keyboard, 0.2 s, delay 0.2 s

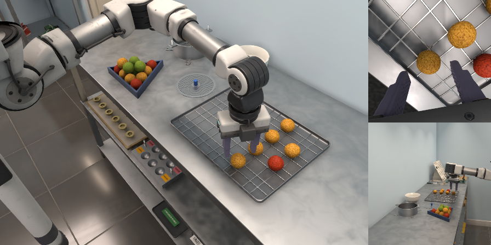R 106 585 504, 0 100 1, 99 0 15, 57. Base. Camera 1495, -4 69 72, 100 6 0

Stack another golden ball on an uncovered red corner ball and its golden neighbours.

-
